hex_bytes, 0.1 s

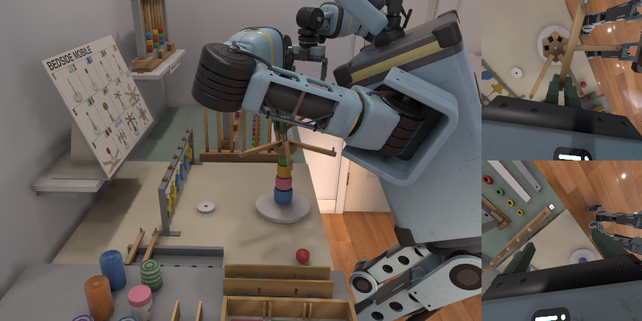R 227 330 1338, 0 100 0, 88 0 -48, 110. L 103 363 956, 11 99 7, 72 -4 -70, 11. Base. Camera 653, 0 43 90, 100 1 0

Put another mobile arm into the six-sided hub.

80080080080080080000090C7FF8337F07AF8C9FFF800800800
